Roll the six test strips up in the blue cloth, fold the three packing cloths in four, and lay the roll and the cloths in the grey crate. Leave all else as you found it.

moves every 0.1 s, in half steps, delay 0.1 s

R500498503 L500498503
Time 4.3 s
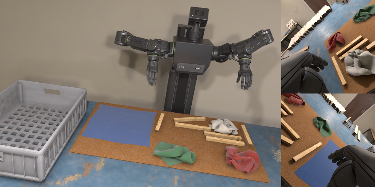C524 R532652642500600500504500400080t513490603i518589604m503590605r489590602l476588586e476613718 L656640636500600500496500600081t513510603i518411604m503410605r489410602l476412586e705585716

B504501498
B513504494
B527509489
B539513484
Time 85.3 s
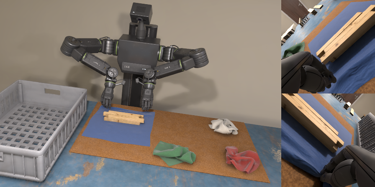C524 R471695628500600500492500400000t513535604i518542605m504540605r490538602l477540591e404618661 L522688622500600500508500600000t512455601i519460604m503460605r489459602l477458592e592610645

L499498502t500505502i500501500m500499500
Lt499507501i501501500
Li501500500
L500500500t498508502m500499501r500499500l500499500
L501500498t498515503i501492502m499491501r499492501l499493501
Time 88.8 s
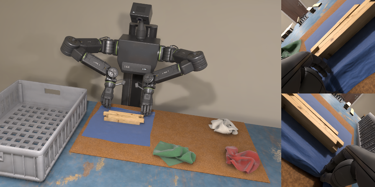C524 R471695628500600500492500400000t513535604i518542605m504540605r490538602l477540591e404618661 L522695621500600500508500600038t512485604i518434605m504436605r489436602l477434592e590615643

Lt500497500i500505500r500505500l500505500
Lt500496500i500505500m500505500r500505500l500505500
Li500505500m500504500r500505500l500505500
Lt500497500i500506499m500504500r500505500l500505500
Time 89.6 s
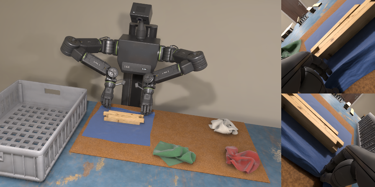C524 R471695628500600500492500400000t513535604i518542605m504540605r490538602l477540591e404618661 L522695621500600500508500600024t512480604i518441605m504446605r489449602l477447592e590615643

Lt500496500i500503500m500505500r500505500l500505500
Lt500495500i500504500m500505500r500505500l500505500
Lt500494500m500505500r500505500l501506500
Lt500494500i500504500m500505500r500505500l501506500
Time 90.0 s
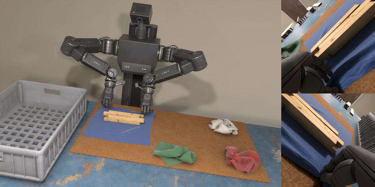C524 R471695628500600500492500400000t513535604i518542605m504540605r490538602l477540591e404618661 L522695621500600500508500600017t512477604i518445605m504450605r489455602l476453592e590615644

Lt500494500i500504501m500506500r500505500l501505500
Lt500494500m500506500r500504500
Lt500494500i500505500m500501500
Lt500494499i500507499
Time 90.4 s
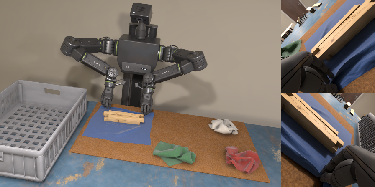C524 R471695628500600500492500400000t513535604i518542605m504540605r490538602l477540591e404618661 L522695621500600500508500600007t512471605i518449606m504454606r489461602l477459592e590615644

Lt500494499i500507499
Lt500493499i500504499
Lt500494500i500502499
Lt501495500i499504499m500502499r500499500l500499500
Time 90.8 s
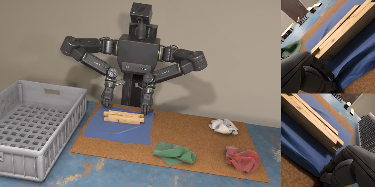C524 R471695628500600500492500400000t513535604i518542605m504540605r490538602l477540591e404618661 L522695621500600500508500600003t512468605i518451606m504453606r489462602l477460592e590615644

Lt501493497i499508498m500504498l499500500
Lt501488495i499511497m500506498r500501500
Lt502487495i499511497l500501500
hold
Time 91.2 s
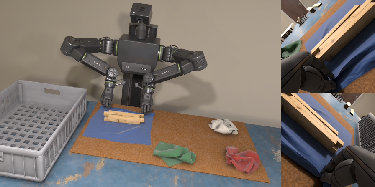C524 R471695628500600500492500400000t513535604i518542605m504540605r490538602l477540591e404618661 L522695621500600500508500600000t512466605i518452606m504455606r489461602l476460592e590615644

hold
L500504503
hold
L502504501
L502504501
hold
L500504500
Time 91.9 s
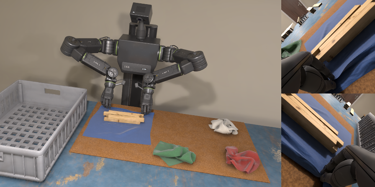C524 R471695628500600500492500400000t513535604i518542605m504540605r490538602l477540591e404618661 L522695621500600500508500600000t512466605i517454606m504455606r489462602l477460592e590615644

Li500509497
hold
L502504501
hold
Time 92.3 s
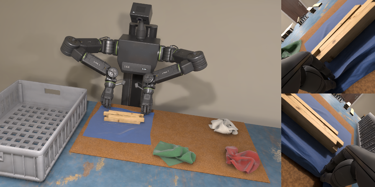C524 R471695628500600500492500400000t513535604i518542605m504540605r490538602l477540591e404618661 L522695620500600500508500600000t513466605i518454606m504456606r489462602l477460592e590615643

L500504500
L500504500
L500504500
L500504500
hold
L500504500
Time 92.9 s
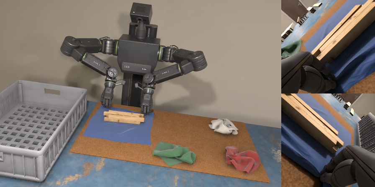C524 R471695628500600500492500400000t513535604i518542605m504540605r490538602l477540591e404618661 L522695620500600500508500600000t513466605i518454606m504456606r489462602l477460592e590615643

hold
hold
L500504500
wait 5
R500494497503500500500 L500500500
R499484494504500501500 L501494498503500500500
R500474490506500499500 L500490497
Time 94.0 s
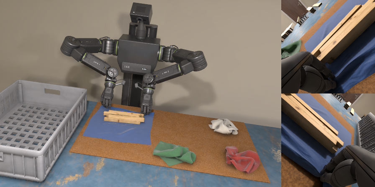C524 R471695628500600501492501400000t513535604i518542605m504540605r490538602l477540591e404618661 L522695619500600500508500600000t513466605i518454606m504456606r489462602l477460592e590615643

R500468490507500500500 L500484497503500500500
R498466489508500499500 L498480499504500501500
R498468486510500500500 L500480497506500499500
R500470483513500499500t506538475 L499482494508500499500
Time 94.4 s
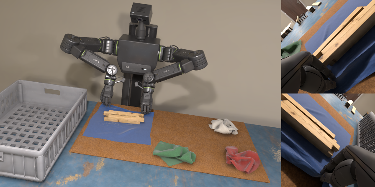C524 R470690626501600505492505400000t513535604i518542605m504540605r490538602l477540591e404615662 L522693619500600502508498600000t513465605i518454606m504456606r489462602l477460592e591613644

R499470480513500499500e505472503 L500484493508500499500
R499474477513500499500 L499484492510500500500
R497474476510500500500 L500484490510500500500
R498478474511500498500 L499486487513500499500
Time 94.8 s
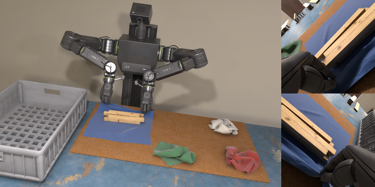C524 R470685622501599513492513401000t513535604i518542606m504541605r490538602l477540591e404611663 L521690617501600508508492599000t513465605i518454606m504456606r489462602l477460592e591611645

R498480472511500498500 L499488487513500499500
R499484470513500499500 L499488484513500499500
R498486469513500499500 L499488484513500499500e493488500
R498490469512500501500 L499490484511500498500e491488499
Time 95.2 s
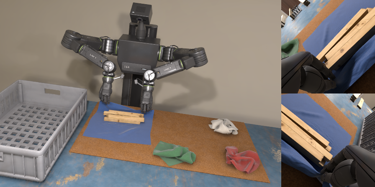C524 R470682617502598520492520402000t513536604i518542606m504541605r490538602l477540591e405609662 L521688615501599516507484598000t513465605i518454606m504456606r489462602l477460592e591609645

R498492469513500499500 L499492484511500498500e490492497
R499496467513500499500 L499492484513500499500e491498496
R497500466516500499500 L500492483514500500500m500504498e491500496
R497506466517500500500 L500494486516500499500
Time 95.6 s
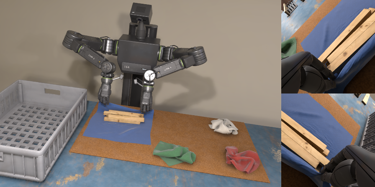C524 R469681612502596528492528404000t513536604i518543606m504541606r490538602l477540591e408609661 L521687612502597523507477597000t513465605i518454606m504456606r489462602l477460592e589608645

R498512469518500498500 L499494487516500499500
R497514473518500498500 L499494492516500499500
R498512479517500497500 L499494494512500501500
L500496500507500500500
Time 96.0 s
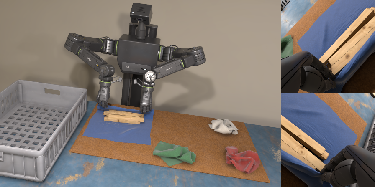C524 R469683606503592539493539408000t513536604i518543606m504541606r490538602l477540591e411611657 L521686610503595532507468594000t513465605i518454606m503456606r489462602l477460592e588608644

R501502496
hold
hold
hold
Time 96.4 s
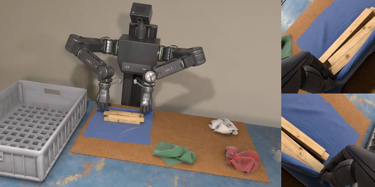C524 R469684605504591542493542409000t513536604i518543606m504541606r490538602l477540591e413613656 L521685610503594534507466594000t513465605i518454606m503456606r489462602l477460592e587608644

hold
hold
R500500503502500501500 Lt501490497i499506498m500502499r500498500l499498500
R500500503503500500500 L500498503497500500500t500506501i500493501m500489502r499489502l496486503
R500500500504500501500 L501496506496500499500t500527501i499479501m500472501r497468502l497469501
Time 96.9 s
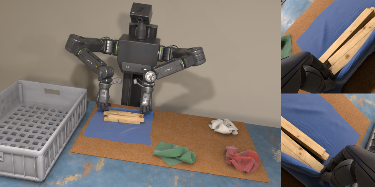C524 R469684605504591542493542410000t513536604i518543606m504541606r490538602l477540591e413613656 L521685610503594534507466594000t513465605i518454606m503455606r489461602l476459592e587608644

R500498500 L500494507493500500500t500537500i499470500m500471500r500465501l501465497
R500498500506500499500 L500494510492500501500i499476499r500474498l503474495
R500498500506500499500 L500494510490500500500i500482497m500487498r503488498l503488496
R500500497508500499500 L502494511489500502500i500487497m500488498r502492498l502495498
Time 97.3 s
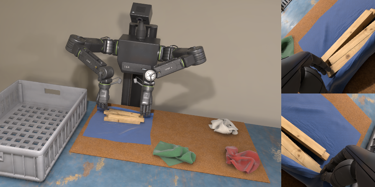C524 R469684605504589545493545411000t513536604i518543606m504541606r490538602l477540591e413613655 L521684611502595530507470595060t513499605i517426607m503426606r488425603l476422591e588607644

R501500498508500499500 L501492513487500501500l501497499
R500498497508500499500 L501490513487500501500i500499500m500498500
R501498498507500500500e512500494 L501490513487500501500i500502501
R500498497507500500500e512500494 L501492513487500501500
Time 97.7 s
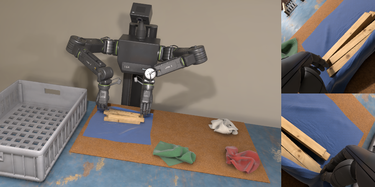C524 R469684604505587549493549413000t513536604i518543606m504541606r490538602l477540591e414614655 L521683612502597523507477597072t513502605i518417605m503417605r490419602l477418589e589606645

R500500500507500500500e513502492 L502492511489500502500m500502500
R498500499507500500500 L502492511490500500500i500501500
R500500500507500500500 L502492511490500500500
L500494510
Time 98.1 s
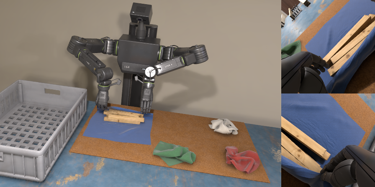C524 R469684604505585553493553416000t513537604i518543606m504541606r490538602l477540591e416614654 L521682614501599516507484598070t513502605i517419605m503419605r490419602l477418589e591605646

R500498500506500499500 L500494510493500500500
R500498500 L500496507493500500500
Re512496494 L500496507493500500500
R500500500503500500500e513490495 L500496507494500501500
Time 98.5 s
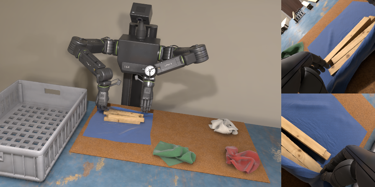C524 R469684604505583555493556417000t513537604i518543606m504541606r490538602l477540591e417615653 L521681615501599512507488599070t513502605i517420605m503420605r490419602l477418589e591605647

R500500500e515484496
R500498500503500500500 L501496506497500500500
L501498506497500500500
hold
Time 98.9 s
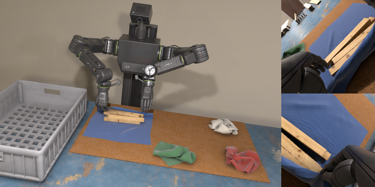C524 R469684603505582557494557418000t513537604i518543606m504541606r490538602l477540591e419613653 L521681615501600510507490599070t513502605i517420605m503420605r490419602l477418589e591604647

hold
hold
L503500502t500498500i500503500m500503500r500503500l500502501
L505500503498496499500t500493500i500508500m500508500r500508500l500507503e496496499
L508502506497494500500t500489500i500512500m500512500r500512500l500511503e499496502
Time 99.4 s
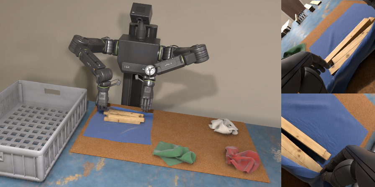C524 R469684603505582557494557418000t513537604i518543606m504541606r490538602l477540591e419613652 L522681616501600509507491599067t513501605i517421605m503421605r490421602l477419590e592604647

L511502508496490499500t500490500i500512500m500512500r500512500l500511502
L515502510494488501500t500490500i500512500m500512500r500512500l500512500
L518504513494484501500t500491500i500505500m500505500r500505500l500509499
L521506515493482500500t500491500i500505500m500505500r500505500l500503499
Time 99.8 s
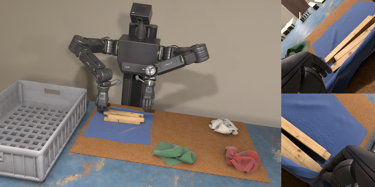C524 R469684603505582557494557418000t513537604i519543606m504541606r490538602l477540591e419613653 L524682617500600506501494600039t513489605i517436605m503436605r490436602l477435592e592604648

L523510516494480498500t500499500m500502500r500503500l500502500
L523512516494480498500t500495498i500507499m500505499
L521514515494480498500t500499500i500501500m500501500
L521522512494484498500t500494499i500502500m500501500
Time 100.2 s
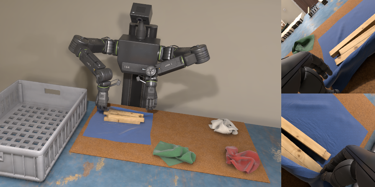C524 R469684603505582557494557418000t513537604i519543606m504541606r490538602l477540591e419613652 L527683619500600503490497599028t513482604i517442605m503440605r490439602l477438592e593605648

L517530510496486499500t500500501i500498500
L511536505
L506536502t500501500
L500532500e491518489
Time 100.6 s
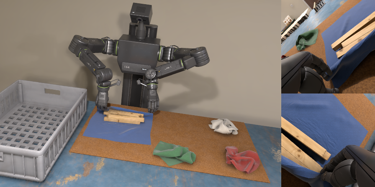C524 R469684603505582557494557418000t513537604i519543606m504541606r490538602l477540591e419613652 L530689620500600500482500598028t513481605i517441605m503440605r490440602l477438592e593608647

L500530500e488514489
L500524500
L500520500
L500514500
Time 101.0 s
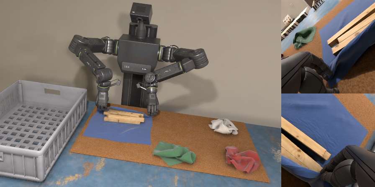C524 R469684603505582557494557418000t513537604i519543606m504541606r490538602l477540591e419613652 L530694620500600501482500598028t513481604i517440605m503441605r490440602l477438592e592611645

L500510500
hold
L500504503
hold
L500504503500498500500i500500501m500499501
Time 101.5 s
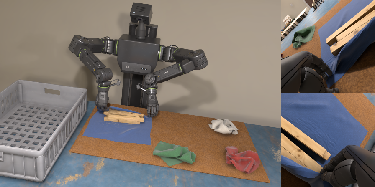C524 R469684603505582557494557418000t513537604i519543606m504541606r490538602l477540591e419613652 L530695619500600500482500598027t513481604i517441605m503441605r490440602l477438592e591613644

hold
hold
L500504503496500499500t500498500i500502500m500502500r500503500l500503500
L500504500491500499500t500496500i500506500m500505500r500505500l500505500
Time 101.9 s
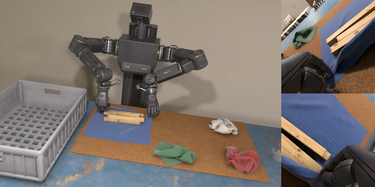C524 R469684604505582557494557418000t513537604i519543606m504541606r490538602l477540591e419613652 L530695619500600499481501598027t513481604i517441606m503441605r490440602l477439592e591613644

L500504500487502498500t500496500r500505500l500505500
L500502500488500496500t500496500i500506500m500505500r500505500l500505500
Lt500496500i500507500m500505500r500505500l500505500
L501504498t500496500i500506500m500505500r500505500l500505500
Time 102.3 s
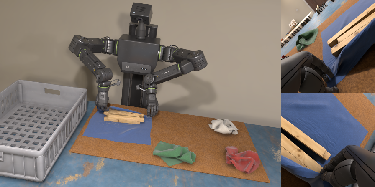C524 R469683604505582557494557418000t513537604i519543606m504541606r490538602l477540591e419613652 L530695619502600492482508598018t513478604i517447606m503447605r490446602l477445592e590614644

L502504497t500495500i500507500m500505500r500505500l500506500
Lt500494500i500507500m500505500r500505500l500506500
L503506495t500493500i500507499m500505500r500505500l500506500
L503506495t500491499i500507498m500505500r500505500l500506500
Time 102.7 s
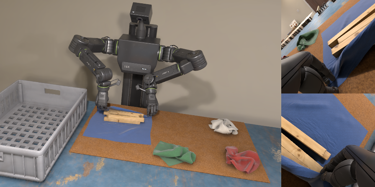C524 R469683604505582557494557418000t513537604i519543606m504541606r490538602l477540591e419613652 L530695619502600492482508598012t512478605i517455606m503453605r490452602l476452592e590614643

L505506493t500489499i500506498m500505500r500505500l501506500
Lt500488499m500505500r500505500l501505500
L505506493t500488499m500506500r500505500
L503506495t500488499r500504500
